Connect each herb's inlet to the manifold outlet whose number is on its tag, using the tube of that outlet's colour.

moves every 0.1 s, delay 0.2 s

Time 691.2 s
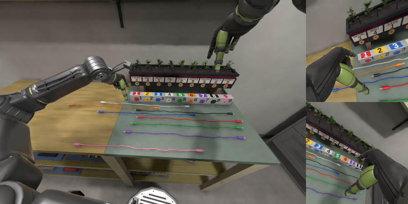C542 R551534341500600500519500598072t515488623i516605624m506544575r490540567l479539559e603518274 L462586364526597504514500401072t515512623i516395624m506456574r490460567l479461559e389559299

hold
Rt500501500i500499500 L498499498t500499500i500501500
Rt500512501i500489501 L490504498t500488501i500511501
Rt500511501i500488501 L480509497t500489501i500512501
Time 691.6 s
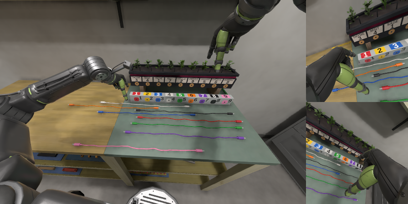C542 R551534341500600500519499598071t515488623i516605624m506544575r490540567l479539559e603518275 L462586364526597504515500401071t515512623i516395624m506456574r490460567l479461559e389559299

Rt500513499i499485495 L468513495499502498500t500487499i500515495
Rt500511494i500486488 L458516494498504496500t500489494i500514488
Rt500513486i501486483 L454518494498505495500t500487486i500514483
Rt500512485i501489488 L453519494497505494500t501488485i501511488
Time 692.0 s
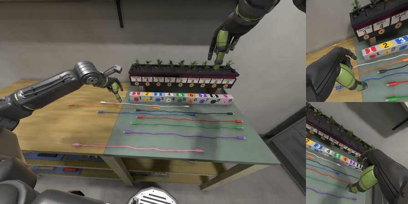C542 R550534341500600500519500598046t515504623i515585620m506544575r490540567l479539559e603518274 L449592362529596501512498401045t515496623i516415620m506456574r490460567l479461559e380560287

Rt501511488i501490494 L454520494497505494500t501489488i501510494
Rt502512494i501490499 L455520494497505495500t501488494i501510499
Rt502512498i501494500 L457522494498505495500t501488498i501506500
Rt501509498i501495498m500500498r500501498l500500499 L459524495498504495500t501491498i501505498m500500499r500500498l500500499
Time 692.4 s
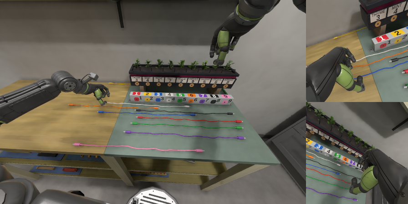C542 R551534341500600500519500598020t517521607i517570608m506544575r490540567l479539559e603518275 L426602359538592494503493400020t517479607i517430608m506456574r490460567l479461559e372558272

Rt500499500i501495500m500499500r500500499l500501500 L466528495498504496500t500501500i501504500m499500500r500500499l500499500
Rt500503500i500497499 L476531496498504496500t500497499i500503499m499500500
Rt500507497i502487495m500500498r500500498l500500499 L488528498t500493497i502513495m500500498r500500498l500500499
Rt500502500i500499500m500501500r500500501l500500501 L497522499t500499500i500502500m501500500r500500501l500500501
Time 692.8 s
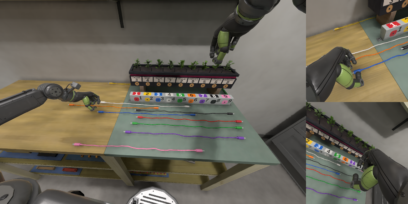C542 R551534341500600500519500598014t517525606i518565607m506543574r490540566l479539559e603518275 L414614358543590490497490401014t517475606i518434607m506456574r490460566l479461559e371557267

Rt500501500i500500501r500500501 L501512498t501499500i500500501r500500501
Rt501508498i501495499m500500499r500500499l500500499 Lt501492498i501505499m500500499r500500499l500500499
Rt500500501i499502501m500500501r500501500l501500500 Lt500499501i499498501m500500501r500500501l501500500
Rt500499501r500501500 L501498499r500500501
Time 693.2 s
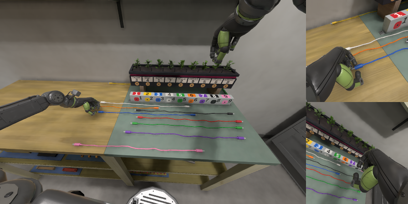C542 R551534341500600500519500598006t517531606i518561606m506544574r490540566l478539559e603518275 L412620357544589489497490401006t518469605i518439606m507457573r490460566l478461559e371558267

Rr500500501l500500501 Lr500500501
hold
L501498500
R502498498 L502498500
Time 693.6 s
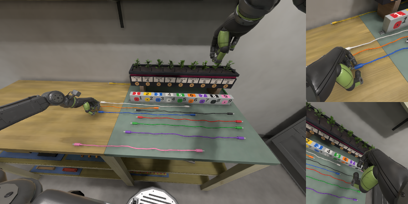C542 R551534341500600500519500598008t517531606i518564607m506544574r490540566l478539560e603518275 L413620358543589489497490401008t517470606i518436607m507457574r490460566l479461559e371558267

hold
hold
hold
L506504504
L511511509500499500500
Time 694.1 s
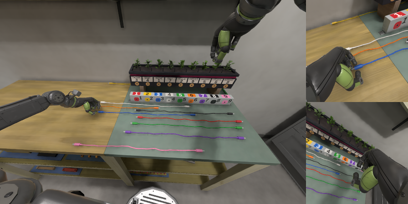C542 R551534341500600500519500598008t517530606i518564607m506544574r490540566l478539560e603518275 L413620358543589489497490401008t517470606i518436607m507457574r490460566l479461559e371558267

R501500499 L510516508
L506518505
L503516501
L501511499
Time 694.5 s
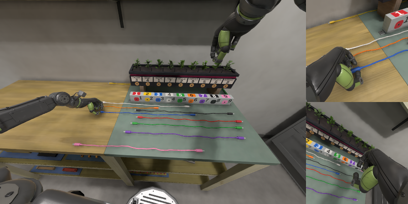C542 R551534341500600500519500598008t517530606i518564607m506544574r490540566l478539560e603518275 L416626361544589489497489401008t517470606i518436607m507457574r490460566l479461559e373561272

L501508497
Li499498502m499500502
hold
Li499497502m499500503
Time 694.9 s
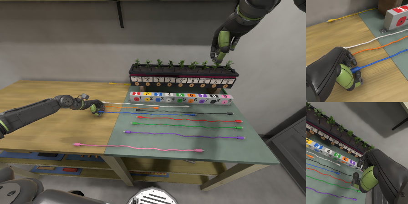C542 R551534341500600501519499598008t517530606i518564607m506544574r490540566l478539560e603518275 L416628363544590491498491400008t517470606i518438606m507456573r490460566l479461559e373562274

Li499497503
L500506497i500502502m500500502
L500504497i500503502
L501502497i500504501
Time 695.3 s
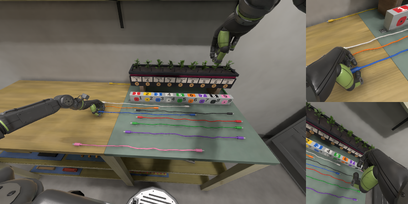C542 R551534341500600500519499598008t517530606i518564607m506544574r490540566l478539560e603518275 L416628363543590491498491400008t517470606i518438606m506456573r490460566l479461559e373562273

L501502496i500504501
Li500504501
L501500496i500504501
Li500504501
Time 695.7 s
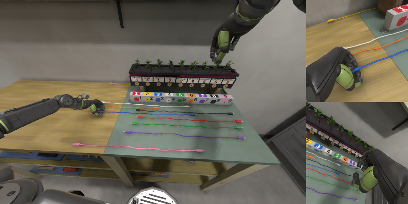C542 R551534341500600500519500598008t517530606i518564607m506544574r490540566l478539560e603518275 L416628362544590490498490400006t518470606i518442607m506457574r490460566l479461559e373562273

L501500497t500498499i500501499
Lt501494498i501503498m500500498r500500498l500500499
Lt501491496i502506495m500500497r500500497l500500497
Lt501491496i502508495m500500497
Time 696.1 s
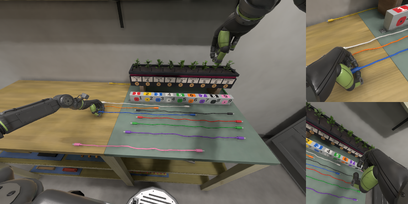C542 R551534341500600500519500598008t517530606i518564607m506544574r490540566l478539560e603518275 L416628362544589490498490401004t518470606i519444608m506457574r490460566l479461559e373562273

L498497499t500491495i501510494m500500497r500500497l501500497
L493491499m500500497r500500497
L483487500t500494497i502509495m500500497l501499498
L471489499t499498499i501505497m500500497r500500497l500500498
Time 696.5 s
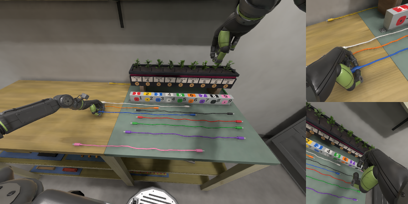C542 R551534341500600500519500598008t517530606i518564607m506544574r490540566l478539560e603518275 L416628362543589489498490401001t518466606i518444608m506456570r490460563l479461556e373561272

L461494499t500499499m500500497l500500498
L456497500m500500497r500499497l500500498
L457499500m500500497r500499497l500499498
L461501500
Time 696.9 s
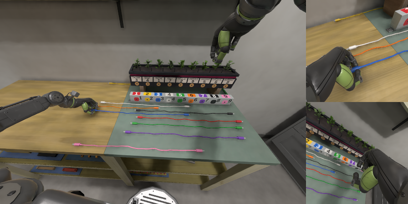C542 R551534341500600500519500598008t517530606i518564607m506544574r490540566l478539560e603518275 L401624362544589490498490401002t518467606i518443608m506456566r490460560l479460554e372560270

L467503500m500499498r500499498l500499499
L477507500
L487507499
R501499498 L495504499r499498499l500499499
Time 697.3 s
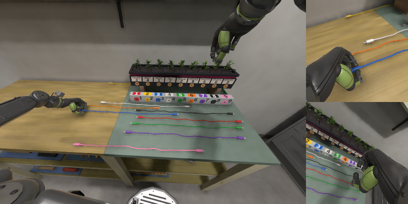C542 R551534341500600500519500598008t517530606i518564607m506544574r490540566l478539560e604518275 L385626362544589490498490401002t518467606i518443608m506456563r490459557l478459552e373562271

L499500499
hold
hold
Li501504498
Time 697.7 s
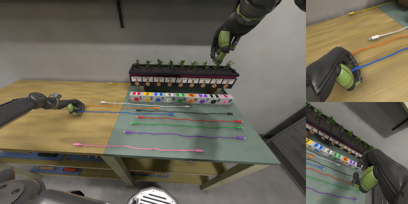C542 R551534341500600500519500598008t517530606i518564607m506544574r490540566l478539560e604518274 L383628362543589490498490401003t518467606i518443608m506455563r490457556l478458551e373562272

Lt500499500i500501500
Lt500502500i500498500
Lt500505502i499496500
Lt500505500i500496499
hold
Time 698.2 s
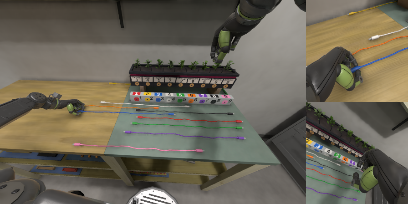C542 R551534341500600500519500598008t517530606i518564607m506544574r490540566l478539560e604518275 L383628362543590490498490401006t518469607i518441608m506455563r490457556l478458551e373562272

Lt500499499
Li500497500m500501505r500501502l500501501
Lm500500506r500502506l501502505
Lm500500506r500502504l500502504
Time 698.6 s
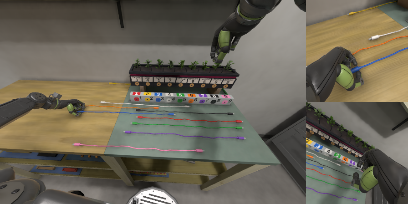C542 R551534341500600500519500598008t517530606i518564607m506544574r490540566l478539560e604518274 L383628362543590490498490401009t518471607i518438607m506456564r490457556l478458551e373562272

Li499500500m500500505
Lm500501504r500500502l500500502
L501496499
L501488499
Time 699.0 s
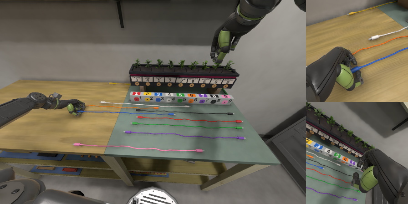C542 R551534341500600500519500598008t517530606i518564607m506544574r490540566l478539560e604518274 L383628362543589490498490401009t518470606i518436607m506456571r490459561l478460555e373562272

L501480499t499500500m500500501r500500502l501500502
L500474498m500500501r500500502
L500474498m500500502r500500502
L501485499r500500502l500500501
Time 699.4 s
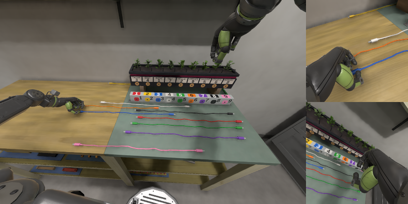C542 R551534341500600500519500598008t517530606i518564607m506544574r490540566l478539560e604518274 L383621362543590490498490401009t518470606i518436607m506457573r490459563l478460558e372560270

Ll500500501
L501499499
Lr500501501
R503502498 L500494498l501501501
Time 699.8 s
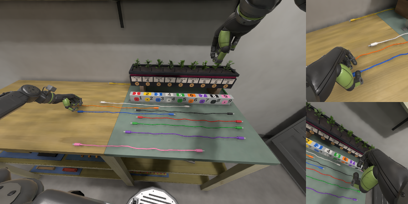C542 R551534341500600500519500598008t517530606i518564607m506544574r490540566l478539560e604518274 L383617362543589490498490401008t517470606i518436607m506457574r490459565l478460559e372559270

R509511498501502502500 L500483498
R516521498501504503500 L507473498
R524531498501506505500 L522471496
R528537498502507506500 L536478494
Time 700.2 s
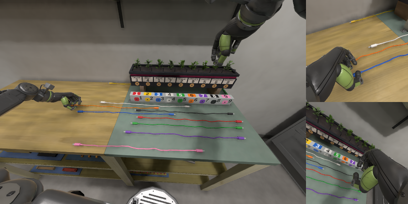C542 R554539341498600501522499598008t517530606i518564607m506544574r490540566l478539560e608522273 L384611362544589490498490401008t517470606i518436607m506457574r490460566l479461560e372558268

R529539498502508506500 L545491492
R529540498502508505500 L551501492
R528541498502508505500e521524480 L552505491
R528540498502508506500e519522478 L552505491
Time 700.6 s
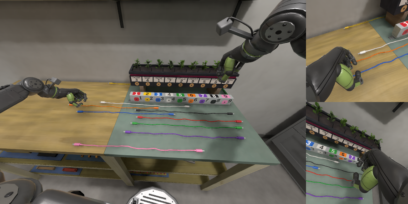C542 R568558341489599505534499594008t517530606i518564607m506544574r490540566l478539560e618534266 L405607359543590490498490401008t517470606i518436607m506457574r490460566l479461560e370556265

R528539498502508506500e517522478 L552503491
R528539498502507505500 L553501491
R527538498502507505500 L554499492
R523532498502506505500 L553499492
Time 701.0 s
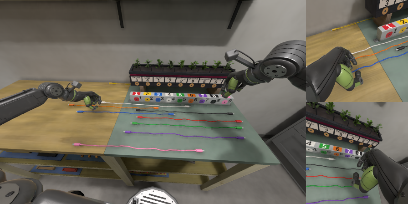C542 R579576341482598510545499589008t517530606i518564607m506544574r490540566l478539560e626544257 L428609356543590489497490401008t517470606i518436607m506457574r490460566l479461560e371557268

R518524498502505503500 L553499492
R512516498501503502500 L553498491
L552498491e514512527
R501501499 L552498491e517511530
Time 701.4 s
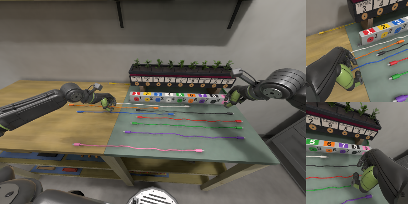C542 R585585341478597513550500587008t517530606i518564607m506544574r490540566l478539560e629550251 L448609353543590489497490401008t517470606i518436607m506457574r490460566l479461560e374563277

L552499492
R500499499 L548504492500501500500
L539515493
L527525495
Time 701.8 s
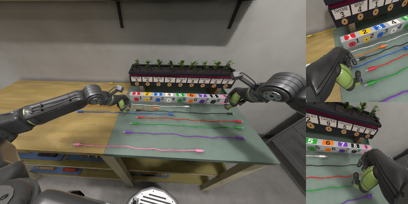C542 R586586341478597513550500587008t517530606i518564607m506544574r490540566l478539560e629550250 L470609350543590489497490401008t517470606i518436607m506457574r490460566l479461560e383569290

L513526497
L502520498
L498509499
hold
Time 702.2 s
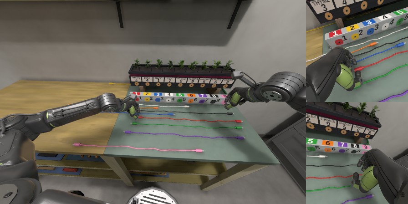C542 R586586341477597513550500587008t517530606i518564607m506544574r490540566l478539560e629550250 L478620348543590489496489401008t517470606i518436607m506457574r490460566l479461560e387575294

hold
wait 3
R499499499 L499499499
R498499499
L499500499
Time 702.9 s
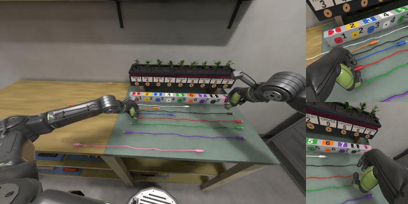C542 R586586341477597513550500587008t517530606i518564607m506544574r490540566l478539560e629550250 L477621348543590489496489401008t517470606i518436607m506457574r490460566l479461560e387575293

hold
hold
L505504503
L510510506
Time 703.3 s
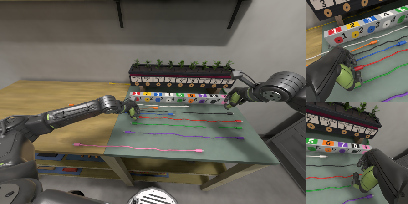C542 R585586341477597513550500587008t517530606i518564607m506544574r490540566l478539560e629550250 L477621348543590489496489401008t517470606i518436607m506457574r490460566l479461560e387575293

L509515505
L505516503
L501513500
L500510499
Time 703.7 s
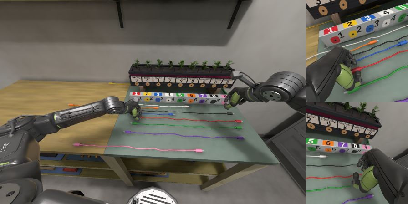C542 R585586341477597513550500587008t517530606i518564607m506544574r490540566l478539560e629550250 L480626351543590489496489401008t517470606i518436607m506457574r490460566l479461560e390579296

L500507498
R500499500 Li500499501
hold
hold
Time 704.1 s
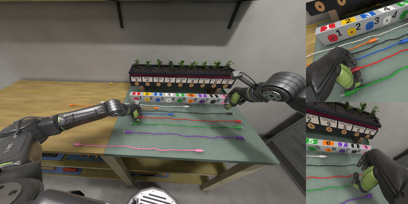C542 R585586341478597513550500587008t517530606i518564607m506544574r490540566l478539560e629550251 L481628352543590490496491400008t517470606i518437607m506457573r490460566l479461560e391580296

L500504498i500503502
L500502498i500503501
Li500504501
L500502497i500505500
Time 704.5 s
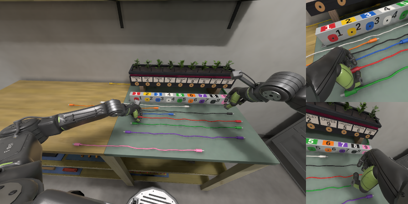C542 R585586341477597513550500587008t517530606i518564607m506544574r490540566l478539560e629550251 L481628352543590490496491400008t517470606i518438608m506457574r490460566l479461560e391580296

L500501496
L500500496t500498500i500502499
Lt501494498i501504497m500500499r500500499l500500499
Lt500495500i501505500m500499500r500499500l500499500
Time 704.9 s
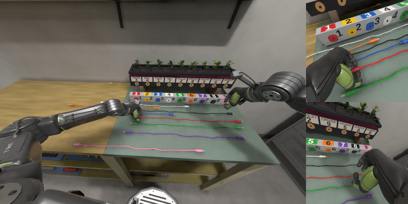C542 R585586341477597513550500587008t517530606i518564607m506544574r490540566l478539560e629550250 L480628351543590490496490401006t517470606i518441608m506457574r490460566l479461560e390580295

Lt500496500r500499500l500499500
Lt500499500i500501500
L500500498t501494497i501506497m500500498r500500498l500500498
L492497498t501489494i502510494m500500497r500500497
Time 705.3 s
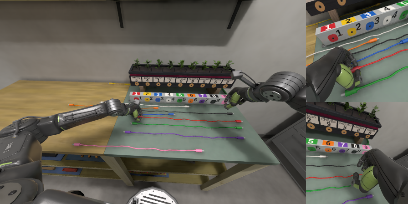C542 R585586341478597513550500587008t517530606i518564607m506544574r490540566l478539560e629550250 L480628351543590489496490401002t518467607i519443609m506456574r490459566l479460559e391580296

L480492499t501487494i502511494m500500497l501500497e486486491
L465490500t501489495m500500497r500500497
L454492501t500492497i500508496m500500497r500500497l501499498
L448495501t500495498i500506497m500500497l500500498
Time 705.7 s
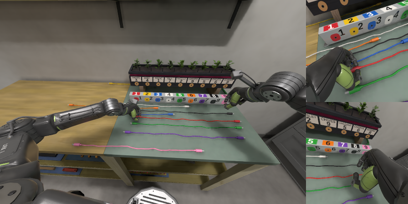C542 R585586341477597513550500587008t517530606i518564607m506544574r490540566l478539560e628550250 L475626351543590489496490401001t518466606i520442608m506456571r490459563l479460557e385575291

L447497502t501495497m500500497r500500497l500500498
L447498502m500500497l500500498
L448498502500501500500m500500497r500499497l500499498
L448498501
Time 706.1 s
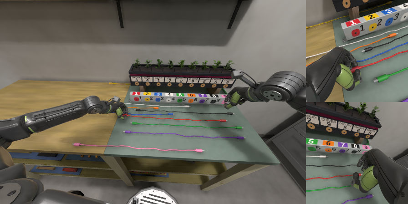C542 R585585341478597513550500587008t517530606i518564607m506544574r490540566l478539560e629550251 L452624352543589489496490401002t517466607i518442609m506456567r490459560l479460554e375566278

L448499501m500500497r500499498l500499498
L447499501
L448499501
L449499501m500499499r500499499
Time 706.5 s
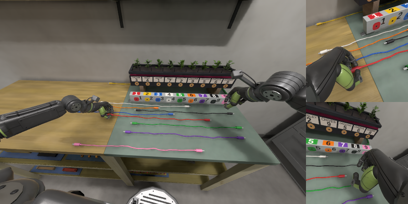C542 R585586341478597513550500587008t517530606i518564607m506544574r490540566l478539560e629550251 L429624353543589489496490401002t518466606i518443608m506456564r490459557l478459552e371559268

L448499501
L448500501t500493497i501507496m500499500
L448499501t500494497i501506496r499499499
L448499501t501492497i502507496
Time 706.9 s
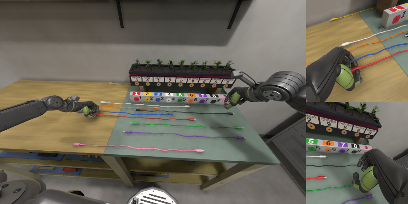C542 R585586341478597513550500587008t517530606i518564607m506544574r490540566l478539560e629550251 L406624354543589489496490401002t518466606i518443608m506455562r490458556l478459551e370556264

L449500501t501491496i502509495
L449500501t501490495i502510494
L449501501t501489494
L450502501t501488494i502512493
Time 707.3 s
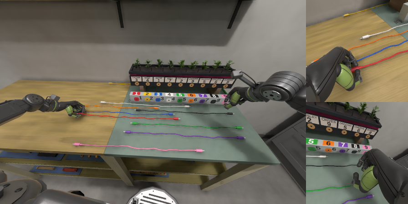C542 R585586341478597513550500587008t517530606i518564607m506544574r490540566l478539560e629550251 L382624355543589489496490401002t517466606i519443608m506455563r489457556l478459551e370557266

L453504501
L462505500e511515527
L473505499
L486501500
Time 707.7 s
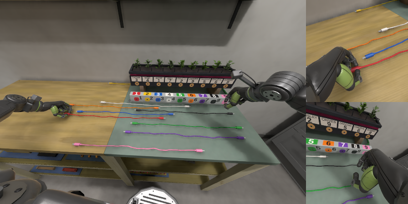C542 R585586341478597513550500587008t517530606i518564607m506544574r490540566l478539560e629550251 L361626355544589489496490401002t517466607i519443609m506455563r489457556l478459551e374564275

L495501499t502491495i501509494
L499500498t501490495
Lt501489494i501511493
Lt501488494
